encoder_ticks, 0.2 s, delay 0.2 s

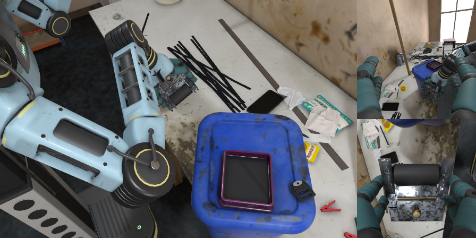R joints 43 40 -64 129 -149 98 73, 428 -111 339, 45 -1 -89, -89 3 -45, 93, tips 19 -55 132, 19 55 132, -19 55 132, -19 -55 132. L joints 22 19 18 131 -83 86 -119, 409 138 656, 31 -95 -7, -95 -31 -12, 112, tips 19 66 131, 19 -66 131, -19 -66 131, -19 66 131. Torso joints 864. Camera 227 -619 886, 22 58 -79, 88 -46 -8
2532,2505,1318,3518,349,3159,2877,93,19,-55,132,19,55,132,-19,55,132,-19,-55,132,2294,2268,2248,3544,1109,3026,689,112,19,66,131,19,-66,131,-19,-66,131,-19,66,131,864

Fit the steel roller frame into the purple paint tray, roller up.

2593,2694,1415,3609,515,3190,2954,78,19,-23,132,19,5,128,-19,5,128,-19,-5,128,2296,2269,2249,3545,1110,3027,692,112,19,66,131,19,-66,131,-19,-66,131,-19,66,131,864
